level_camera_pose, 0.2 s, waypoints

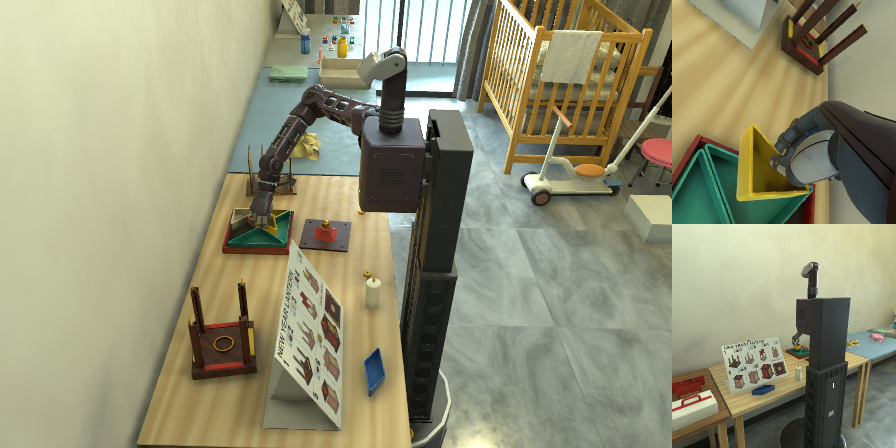R -212 1111 1508, -3 100 9, -28 8 -96, 0, tips 15 37 102, 18 49 104, 4 46 102, -8 34 56, -18 33 50. Base. Camera 1226, 1 59 81, 100 -2 0
R447778627497600509472508404000t500500500i500500500m500500500r500500500l500500500 B500500500

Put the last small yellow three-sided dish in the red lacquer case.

R444779633500600507448506415000t500517491i500493497m500493496l500499500
